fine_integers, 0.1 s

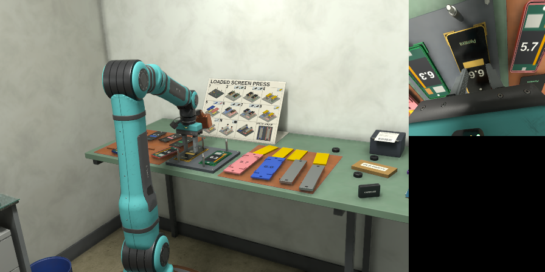R 593 -36 36, 0 0 -100, 34 94 0, 41. Base. Camera -1101 -532 683, 92 23 -32, 22 -97 -7
59254,-3609,3586,-5351,-30909,3,4095,0,0,0

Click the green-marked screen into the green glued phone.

62656,-1782,5479,-5484,-30890,2,4095,-11,-3,-1
